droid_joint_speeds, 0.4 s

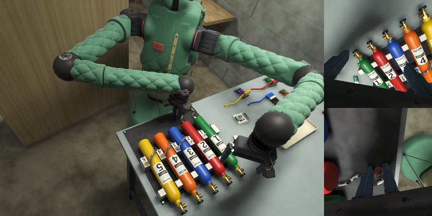R joints 94 12 -90 117 93 -89 -44, 526 173 13, 0 0 -100, -52 -86 0, 19. L joints 114 54 -98 87 103 -102 34, 826 426 222, 0 0 -100, 0 -100 0, 110. Torso joints 448. Camera 1208 184 832, -65 -8 -76, -26 96 12

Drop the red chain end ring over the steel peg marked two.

[0.12, -0.14, 0.15, -0.23, 0.17, -0.10, 0.08, 1.00, 0.00, 0.00, 0.00, 0.00, 0.00, 0.00, 0.00, 0.00, 0.000]
